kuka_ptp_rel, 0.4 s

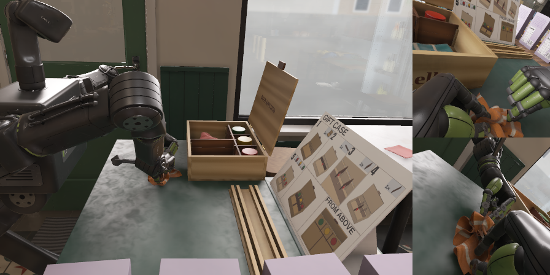R joints 116 13 -140 122 130 19 -28, 336 81 820, 5 35 -94, 14 93 35, 0, tips 15 37 124, 16 57 125, 6 44 75, -10 41 66, -21 39 60. L joints 101 85 -132 126 -16 17 150, 345 168 842, -21 -84 -50, -97 24 -1, 0, tips 11 -37 125, 19 -51 126, 6 -45 62, -10 -43 56, -22 -42 51. Torso joints 304. Base. Camera 405 -832 1347, 9 92 -38, 100 -8 4

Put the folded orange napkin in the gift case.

R: PTP_REL {A1 -0.01, A2 -0.06, A3 -0.05, A4 -0.02, A5 -0.04, A6 0.07, A7 0.05}
R: GRIP(4.9)
L: PTP_REL {A1 -4.85, A2 0.56, A3 5.17, A4 -0.16, A5 -2.04, A6 0.51, A7 1.77}
